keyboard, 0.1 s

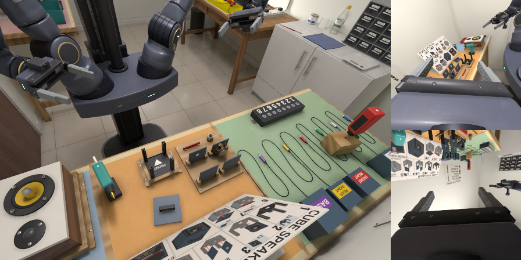R -299 349 435, 97 17 -16, 16 2 99, 110. L 165 271 697, -48 16 -86, -78 38 50, 110. Base. Camera 627, 6 76 65, 100 -8 0

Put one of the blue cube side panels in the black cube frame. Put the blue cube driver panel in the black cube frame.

R> a1 r1 L> a1 B 19 2 -0.3
